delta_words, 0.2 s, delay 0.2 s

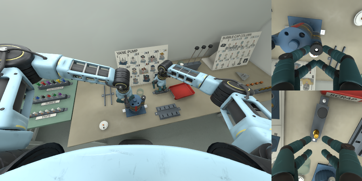R 172 594 403, 0 100 0, 45 0 -89, 22, tips 18 -19 131, 19 19 131, -19 19 131, -19 -20 131. L -66 501 267, -4 99 13, -95 0 -30, 23, tips 19 19 130, 19 -20 132, -19 -6 126, -19 6 126. Base. Head 0 57. Camera 1449, 0 84 54, 100 0 0

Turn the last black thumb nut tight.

R right 0 tipaway 0t500500500i500500500m500500500r500500500 L left 1 up 1 away 2 cw 3 close 15t500490497i502517494m500505498r500495498 B500500500 E500500
